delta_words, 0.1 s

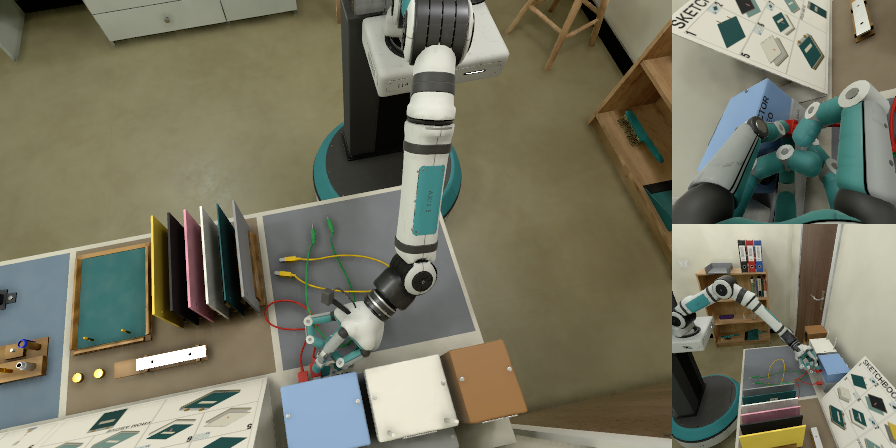R -63 827 73, -70 33 -63, 32 94 13, 9, tips 0 -4 144, 26 -8 108, 8 15 149, -5 17 149, 20 7 93. Base. Camera 927, -3 91 40, 100 4 0

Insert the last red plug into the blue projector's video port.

R right 1 near 3 tipleft 1 close 9t500517487i500500500m492484491r505483491l500500500 B500500500
